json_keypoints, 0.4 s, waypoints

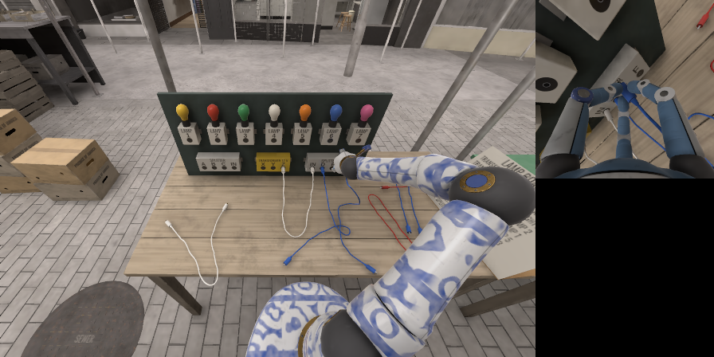R 687 -169 195, 79 -22 -58, -62 -20 -76, 12, tips 0 -12 145, 13 6 146, -15 6 146. Base. Head 0 46. Camera 21 151 775, 70 0 -72, 0 -100 0
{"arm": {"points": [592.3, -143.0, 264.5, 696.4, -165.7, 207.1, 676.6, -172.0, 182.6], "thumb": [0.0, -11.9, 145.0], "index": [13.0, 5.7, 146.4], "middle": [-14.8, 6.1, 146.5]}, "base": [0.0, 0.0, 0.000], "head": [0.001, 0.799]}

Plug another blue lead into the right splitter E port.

{"arm": {"points": [592.3, -125.1, 177.9, 689.8, -151.4, 112.4, 676.8, -155.9, 97.9], "thumb": [0.0, -11.5, 144.2], "index": [7.0, 4.7, 144.3], "middle": [-9.0, 4.7, 143.9]}}
